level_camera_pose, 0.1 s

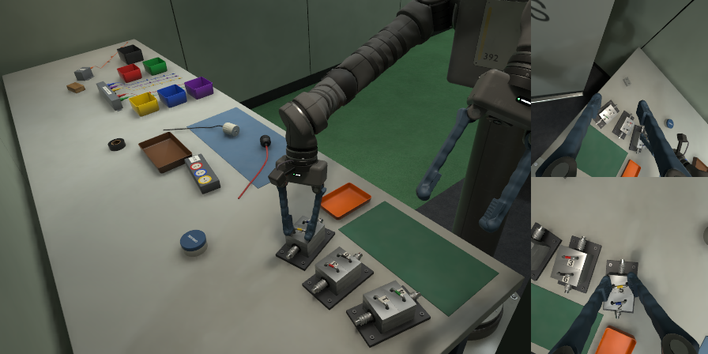R 6 597 606, -11 97 -24, -91 0 41, 31. L 210 348 377, -50 79 -36, -84 -33 43, 70. Camera 667, -7 59 80, 99 11 0
R501649401489597476409500541031 L553587344450579464416467543070

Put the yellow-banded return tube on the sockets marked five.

R501650401489597476409500541042
